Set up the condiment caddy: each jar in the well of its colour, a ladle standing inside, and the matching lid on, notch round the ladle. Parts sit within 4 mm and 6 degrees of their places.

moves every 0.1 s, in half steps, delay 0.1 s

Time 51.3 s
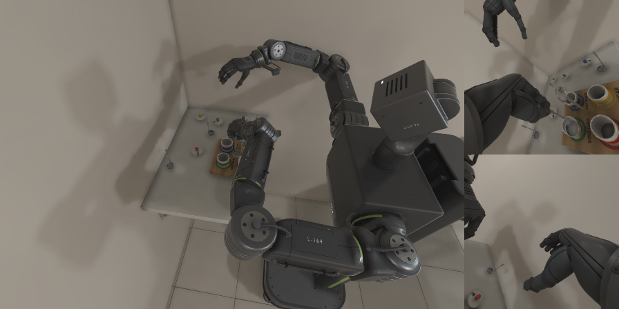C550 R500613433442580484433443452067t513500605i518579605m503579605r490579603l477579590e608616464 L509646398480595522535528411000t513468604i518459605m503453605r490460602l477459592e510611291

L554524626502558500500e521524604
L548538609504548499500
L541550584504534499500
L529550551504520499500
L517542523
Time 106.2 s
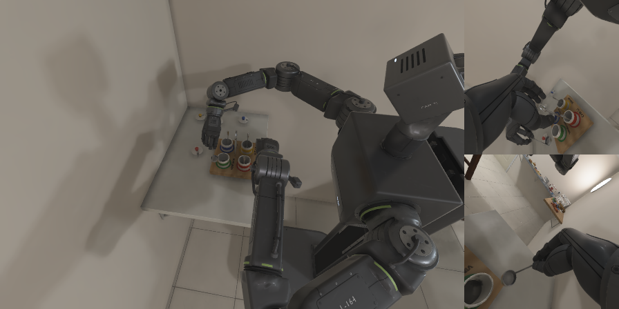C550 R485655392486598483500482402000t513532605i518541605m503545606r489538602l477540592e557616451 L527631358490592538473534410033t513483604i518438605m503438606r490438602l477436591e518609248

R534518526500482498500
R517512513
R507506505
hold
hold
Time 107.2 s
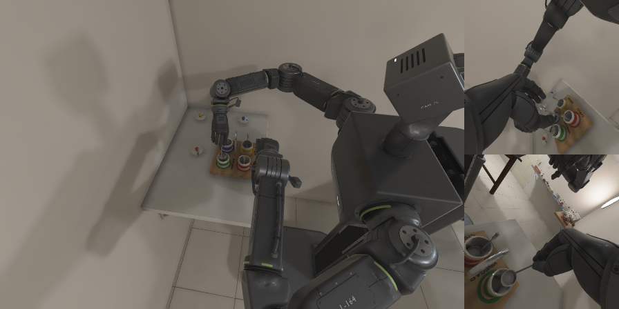C550 R492657398490598480514482403000t513532605i518541605m503545606r489538602l477540592e560618453 L527631358490592538473534410033t513483604i518438605m503438606r490438602l477436591e518609248

hold
hold
R502498498
hold
hold
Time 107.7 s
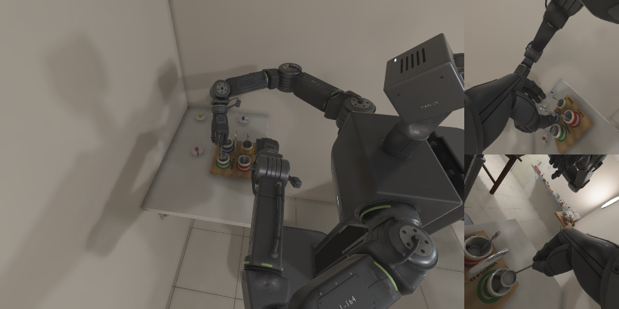C550 R492658398490598480514482403000t513532605i518541605m503545606r489538602l477540592e560618452 L527631358490592538473534410033t513483604i518438605m503438606r490438602l477436591e518609248

R504500501500492500500
R507500505500486500500
R507502507500482500500
R507508507500482500500
R504522501504488499500
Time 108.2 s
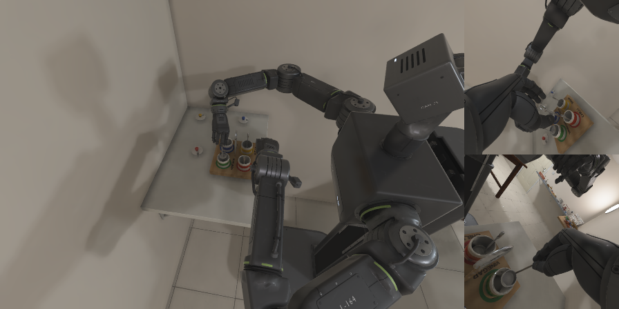C550 R493658399492598480522482404000t513532605i518541605m503545606r489538602l477540592e559619452 L527631358490592538473534410033t513483604i518438605m503438606r490438602l477436591e518609248

R501538496506494499500e488506490
R500548490509498496500
R497552486509500496500
R498546488507500496500
R500538490
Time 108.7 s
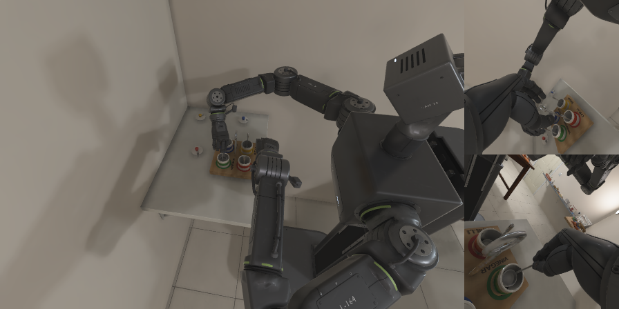C550 R492667398495599484526486404000t513532605i518541605m503545606r489538602l477540592e556621450 L527631358490592538473534410033t513483604i518438605m503438606r490438602l477436591e518609248

R503528493504500499500
R504518497
R502510500
R502506500
hold
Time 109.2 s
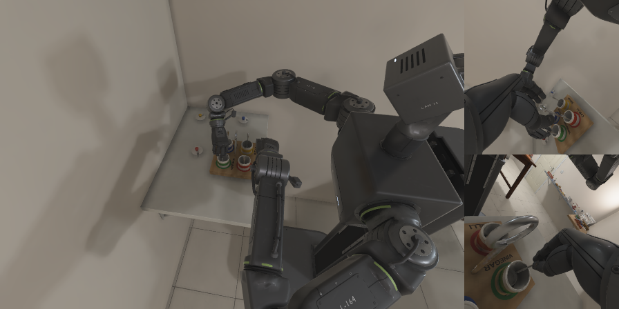C550 R492673397496599486526488404000t513532605i518541605m503545606r489538602l477540592e555623448 L527631358490592538473534410033t513483604i518438605m503438606r490438602l477436591e518609248

hold
hold
Rt499499499i500501500m500501500
hold
hold
Rt500498500i500501500m500501500
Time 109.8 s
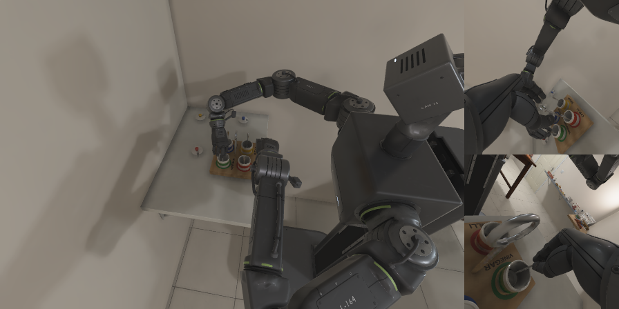C550 R492673397496599486526488404001t513530604i518540605m503546606r489538602l477540592e555623448 L527631358490592538473534410033t513483604i518438605m503438606r490438602l477436591e518609248

Rt500496501
Ri500501501
Rt499499500i500501500m500501500
Rt499500500
Ri500501500
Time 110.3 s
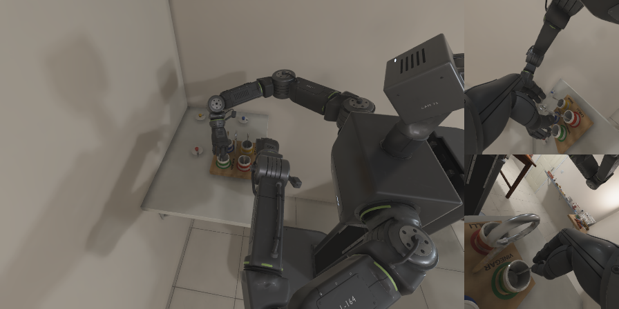C550 R492673397496599486526488404004t512526605i518539604m503548606r489538602l477540592e555623448 L527631358490592538473534410033t513483604i518438605m503438606r490438602l477436591e518609248

Rm500501500
Rt500501500
Ri500501500
Rm500501500
Rt501501500i500509501m501501499r500509501l499505500
Rt501496500i500515501m501507499r500514500l499517500
Rt501490500i500518501m500511500r499522501l499522500
R502496498t500485500i500518500m500512500r500521500l501522500
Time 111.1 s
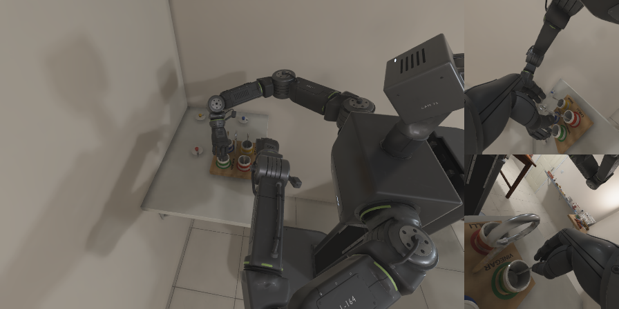C550 R492673397496599486526488404010t512527605i518548605m503551605r489546602l476546592e555623448 L527631358490592538473534410033t513483604i518438605m503438606r490438602l477436591e518609248

R502494498t500487500i500514500m500513500r501513500l501514499
R502486498r501508499l501508499
R502476500r500504500
R495456507498504502500
R483446518497510507500l500501500e503474505
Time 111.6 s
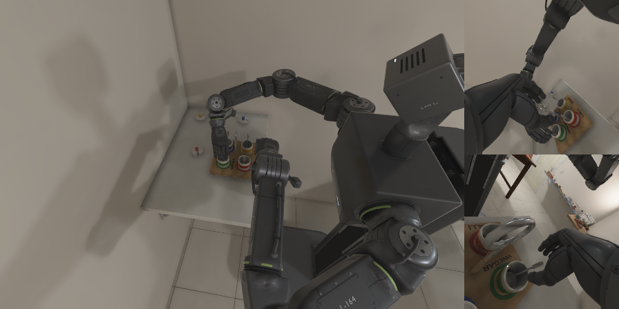C550 R492671397496599486525488404044t512511605i518567605m503568605r490567602l477569592e555623448 L527631358490592538473534410033t513483604i518438605m503438606r490438602l477436591e518609248

R457472539491522514500
R431514561485536519500
R415548576491544524500
R412562579501548526500
R416562572522546526500
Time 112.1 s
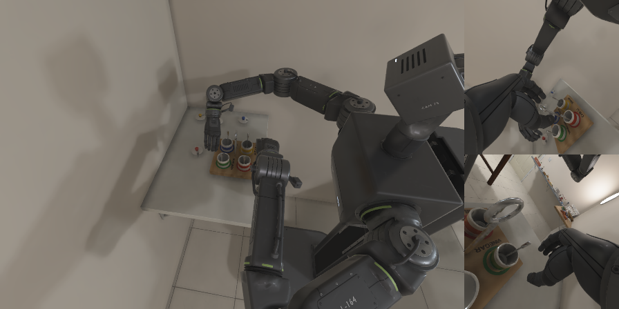C550 R481669406483597482509483402045t512511605i518568605m503568605r489568602l477570592e556623449 L527631358490592538473534410033t513483604i518438605m503438606r490438602l477436591e518609248

R421558563536542526500e485502487
R429554555539536521500
R438554547534530516500
R459550531522520510500
R481542516511512506500
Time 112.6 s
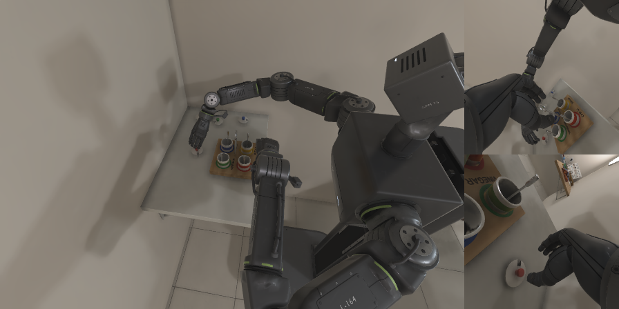C550 R463682421466593509480502402045t512511605i518568605m503568605r489568602l477570592e553625446 L527631358490592538473534410033t513483604i518438605m503438606r490438602l477436591e518608248

R495526505
hold
hold
hold
hold
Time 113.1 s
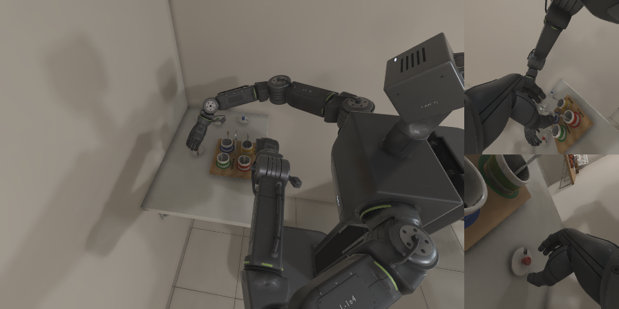C550 R460688424464592515475506403045t512511605i518568605m503568605r489568602l477570592e551627445 L527631358490592538473534410033t513483604i518438605m503438606r490438602l477436591e518608248

R504510497t500506500i500494500m500494500r500494500l500494500
R504522497502500502500t500511500i500489500m500489500r500489500l500489500
R504530497t500512500i500488500m500488500r500488500l500488500
R502532498t500512500i500488500m500488500r500487500l500488500
R502526500t500505500i500496500m500497500r500494500l500494500
R502516500t501505498i500497499m500498499r500494500l500494500
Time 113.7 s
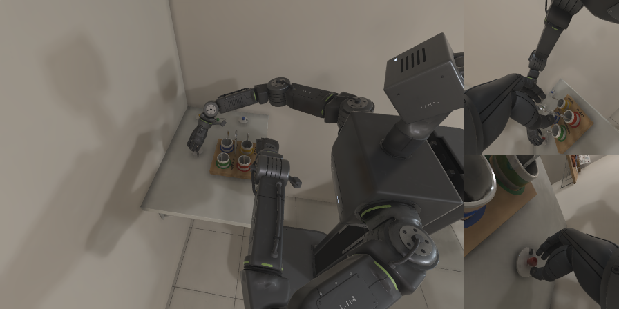C550 R460692424464592516475507403019t512523605i518555605m503555605r489555603l476557592e551630444 L527631358490592538473534410033t513483604i518438605m503438606r490438602l477436591e518608248

R504508499t500502500i500497500m500497500l500498500
Rt500501500i500499500m500499500r500496500l500496500
Rt501506499i500497499m500499500
Rt501508497
Rt501509498i500495499m500498500r500499500l501498500
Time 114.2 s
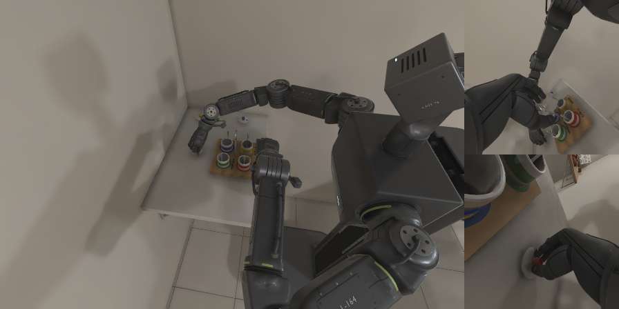C550 R460695424463592516475507403014t512526605i518553605m503552605r489548603l476550592e551631443 L527631358490592538473534410033t513483604i518438605m503438606r490438602l477436591e518608248

Rt501507498
Ri500494498
Rm500499499
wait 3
R501484496
R500468488
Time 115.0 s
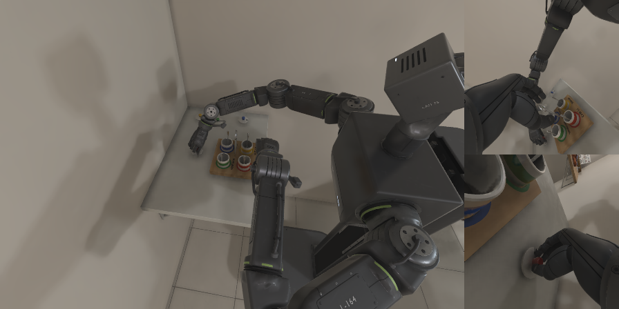C550 R460695424463592516475507403012t512527604i518552605m503551605r489547603l477548592e551631443 L527631358490592538473534410033t513483604i518438605m503438606r490438602l477436591e518609248

R490460451500504500500e487472495
R484466407500508500500e472468481
R477474374500514500500
R476482358500516500500
R483488353500520500500
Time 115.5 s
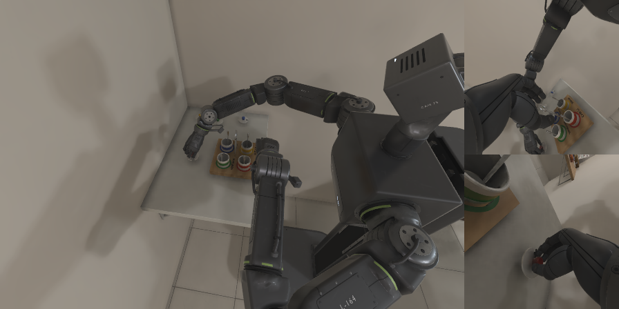C550 R457688408465592519469507405011t513528604i518552605m503552605r489547603l477548592e547626441 L527631358490592538473534410033t513483604i518438605m503438606r490438602l477436591e518609248

R497492352500520500500e450466443
R530494364500520502500
R566494383498520502500
R606498420498520500500
R631502453498520498500
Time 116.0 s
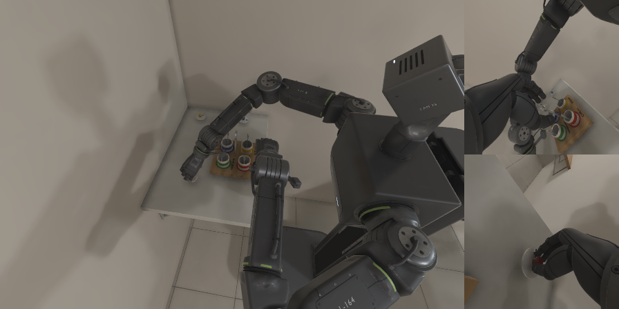C550 R461687379467591525456508411011t513528604i518552605m503552605r489547603l477548592e539617432 L527631358490592538473534410033t513483604i518438605m503438606r490438602l477436591e518609248

R644504484498522498500
R642506498498522500500
R631508504498518500500
R613512504500514500500
R586522499500510498500
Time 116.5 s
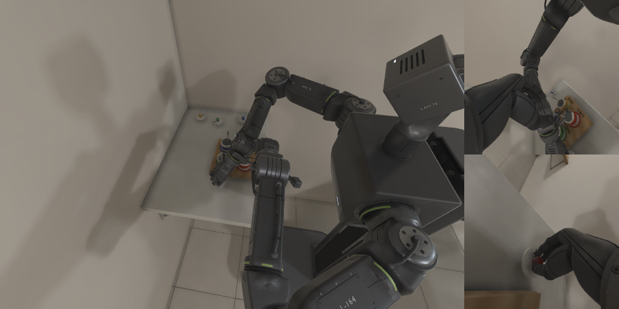C550 R491689375470591528444507418011t513528604i518552605m503552605r489547603l477548592e548618443 L527631358490592538473534410033t513483604i518438605m503438606r490438602l477436591e518609248

R558530496
R532532496500504498500
R516526497
R506516499
R502506500502500500500
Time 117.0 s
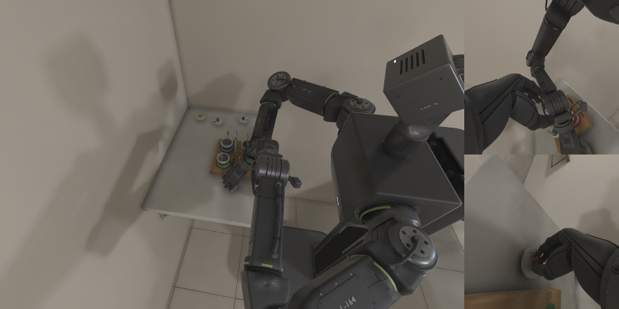C550 R501695374472592529440507420011t512528604i518552605m503552605r489547603l477548592e552625446 L527631358490592538473534410033t513483604i518438605m503438606r490438602l477436591e518609248

hold
hold
R502502502
Rt501505499i499497500 L504500497
R502500502t501502500i500499500m500499500 L512500487
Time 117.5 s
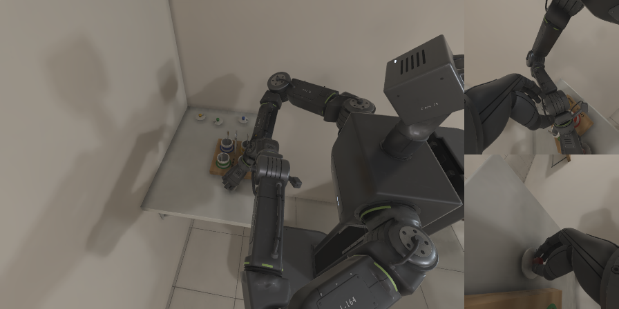C550 R501695374472592529441507420012t512527604i518551605m503552605r489547603l477548592e552625446 L527631358490592538473534410033t513483604i518438605m503438606r490438602l477436591e518609248

Rt500499500i500501500m500501500r500501500 L522498475
R500498500i500501500m500502500r500502500l500502500 L536498456
R500496500t500498500i500502500m500502500r500503500l500503500 L548498444
R502486500t500498500i500503500m500503500r500503500l500504500 L544500446
R502472500t500494500i500506500m500506500r500507500l500507500e498478502 L535500460e527496462
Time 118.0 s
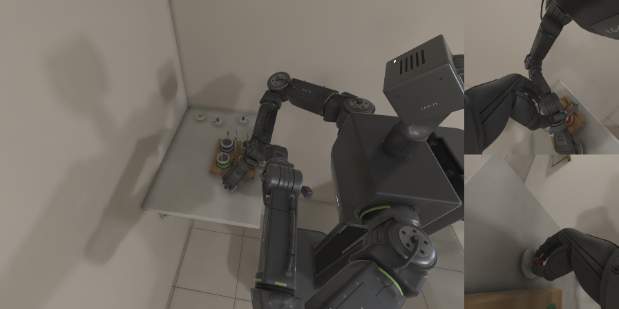C550 R501694374472592529441508420016t512525604i518553605m503554605r489549603l477550592e552625446 L533631350489592538473534410033t513483604i518438605m503438606r490438602l477436591e522609241

R502444500t500490500i500509500m500509500r500512500l500513500e502460508 L520500480
R500416502498504500500l500510500e504448507
R499388504490514500500r500508500l500509500e513440516 L504500499
R492374510481526498500i500502500m500502500 L502500500
R475382527470536502500
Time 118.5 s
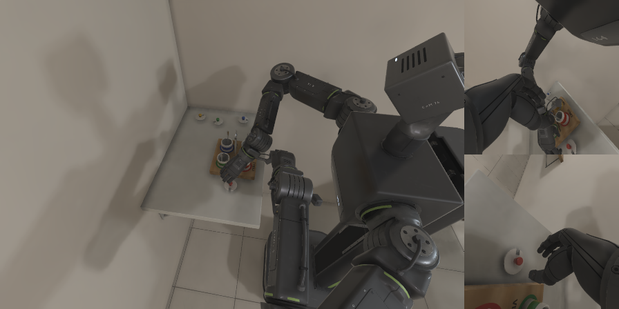C550 R501678375474593527437505423035t512515604i518563605m503563605r489563603l477565592e553617448 L536631346490592538473534410033t513483604i518438605m503438606r490438602l477436591e525608236

R454404548461542508500
R434432570456544515500
R423454587455546519500
R423470603460548516500
R433480615465550509500
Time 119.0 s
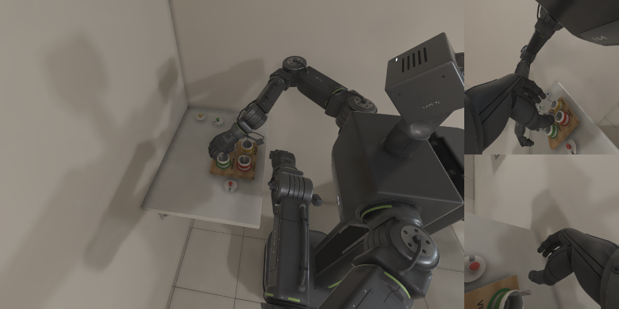C550 R488661387472596507416479449036t512515604i518563605m503564605r489564603l477566592e564613455 L536631346490592538473534410033t513483604i518438605m503438606r490438602l477436591e525609236

R466486627471552498500e554500526
R504492632475552485500
R544498630475554478500
R569506621475552478500
R576512605479544486500
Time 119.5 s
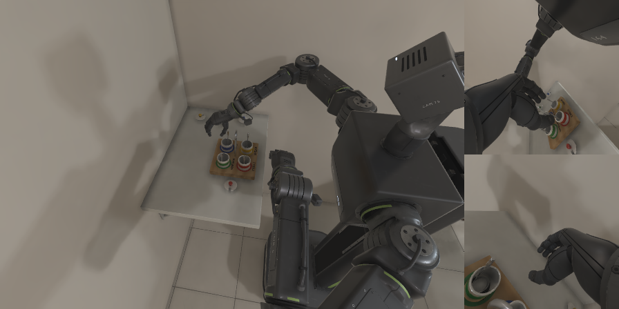C550 R486659415479598495403479491036t512515604i518563605m503564605r489564603l477566592e578614461 L536631346490592538473534410033t513483604i518438605m503438606r490438602l477436591e525608236

R569520588484532493500
R547528560491520498500
R525530532
R508522511
hold
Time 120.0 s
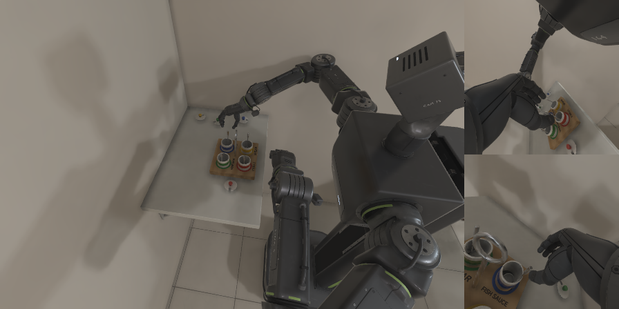C550 R498664430482598490402483512036t512515604i518563605m503564605r489564603l477566592e596615465 L537631347490592538473534410033t513483604i518438605m503438606r490438602l477436591e525608236

hold
hold
hold
hold
R502510498t501504500i500498500m500497500r500496500l500499500
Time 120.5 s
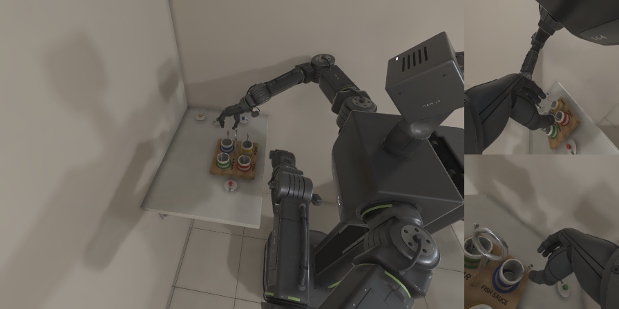C550 R498665430482598490402483512036t512515604i518563605m503564605r489564603l477566592e596615465 L537631346490592538473534410033t513483604i518438605m503438606r490438602l477436591e525608236

R501524496500502502500t501506500i500496500m500495500r500494500l500497500
R501534496i500496500m500495500r500494500
R501536496t500504500i500496500m500495500r500494500l500497500
R502530498500502500500t500504500i500496500m500495500r500494500l500496500
R502520498i500496500m500495500r500494499
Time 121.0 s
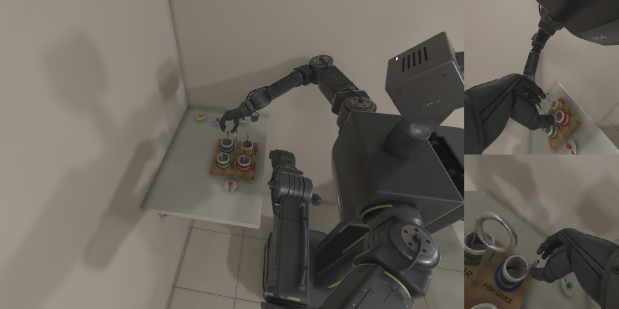C550 R497671430481598490402482513024t513521604i518558605m503557605r489556603l477562592e595617465 L536631346490592538473534410033t513483604i518438605m503438606r490438602l477436591e525608236

Rt500504500i500496500m500495500r500494499l500496500
R502502500t500504500i500496500m500495500r500494500l500496500
Rt500504500i500496500m500495500l500495500
Rt500504500i500496500m500495500r500495500l500495500
Rt500504500i500496500m500495500r500494500l500494500
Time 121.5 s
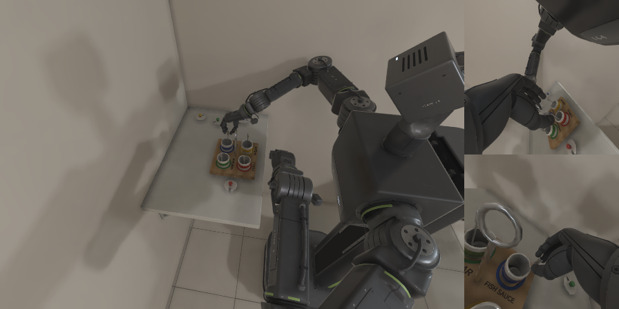C550 R497673430481598490402482514011t513527604i518552605m503549605r489547602l477556592e594617465 L536631346490592538473534410033t513483604i518438605m503438606r490438602l477436591e525608236

Rt500504500i500496500m500495500l500494500
Rt500504500i500496500m500495500l500494500
Rt499505500i500495500m500496500l500494500
Rt500501500i500498500m500499500l500494500
Rt500503498m500500499r500498500l500495500
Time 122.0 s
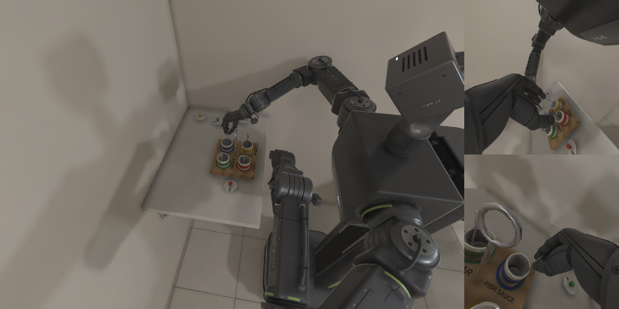C550 R497673430481598490402482514001t513531605i518547606m503543606r489542602l476546592e594617465 L536631346490592538473534410033t513483604i518438605m503438606r490438602l477436591e525608236

Ri499499499
R502498498t500506499i499497499m500497499r500497500l501496499
R502488498t500505500
R502474498
R502452500
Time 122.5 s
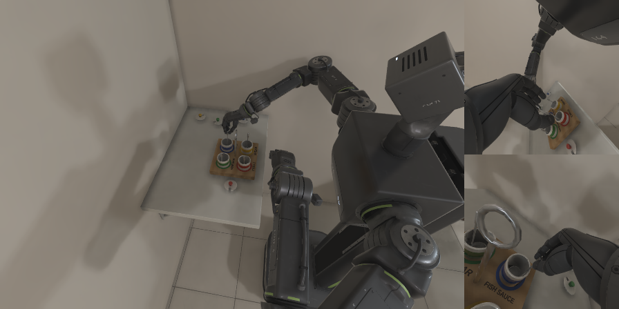C550 R497672430481598490402483514000t513532605i517548606m503542605r489539603l477540591e594617465 L536631346490592538473534410033t513483604i518438605m503438606r490438602l477436591e525608236

R502436498
R501428496500506500500
R500432492500512500500
R500454492500512500500
R500478492500510500500
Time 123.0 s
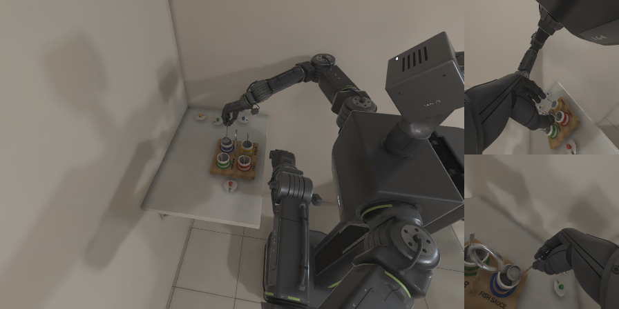C550 R497659429481598491403482518000t513532605i517548606m503542605r489539603l477540591e595615465 L536631346490592538473534410033t513483604i518438605m503438606r490438602l477436591e525608236

Ri500496498m501499500
hold
R502498498
hold
hold
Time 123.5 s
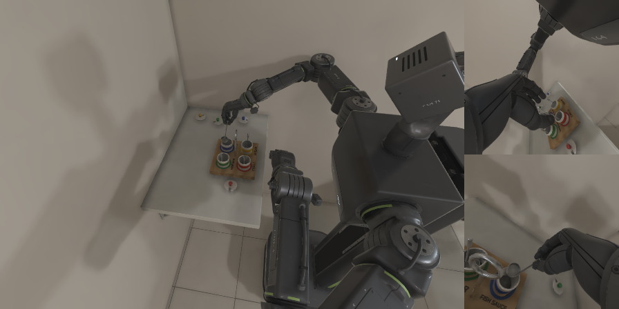C550 R497657429480598492404483521000t513532605i518547605m504542606r489539603l477540591e594615465 L536631346490592538473534410033t513483604i518438605m503438606r490438602l477436591e525608236

R508500500500498500500
R515500503
R519502504500496500500
R519508504
R508524500503498495500
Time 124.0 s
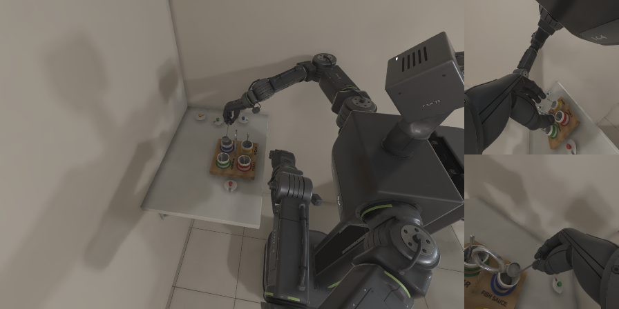C550 R499658429481598491403483520000t513532605i518547605m504542606r489539603l477540591e596614465 L536631346490592538473534410033t513483604i518438605m503438606r490438602l477436591e525608236

R497542496504498489500
R486552493507500482500
R482552493508500480500e444502495
R487544495507500484500e454500493
R494534499504500491500
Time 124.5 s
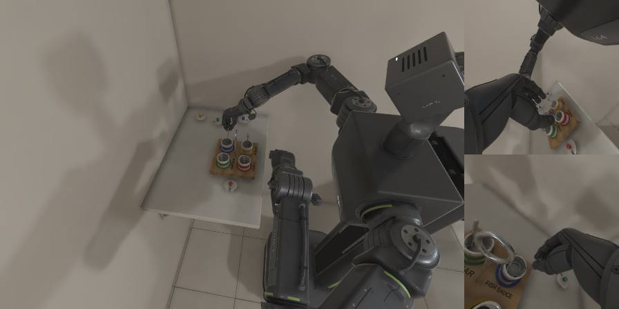C550 R497668429491599495402492518000t513532605i518547605m504542606r489539603l477540591e591616464 L536631346490592538473534410033t513483604i518438605m503438606r490438602l477436591e525608236

R500526500
R502518500
R502512500502500500500t501505498i500497500
hold
R502502498
